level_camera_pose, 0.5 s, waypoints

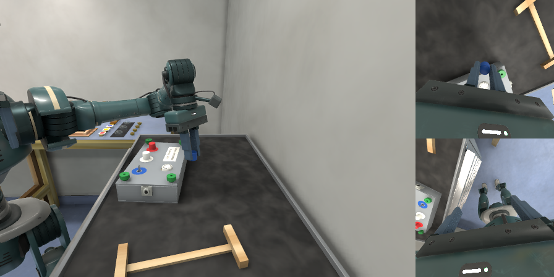R -386 156 313, 0 100 0, -71 0 -70, 110. L -33 250 520, 16 98 -11, -58 0 -81, 22. Base. Camera 1457, 1 37 93, 100 -3 0
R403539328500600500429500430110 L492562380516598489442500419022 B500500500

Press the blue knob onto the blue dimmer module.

L454561383508598485415499447011
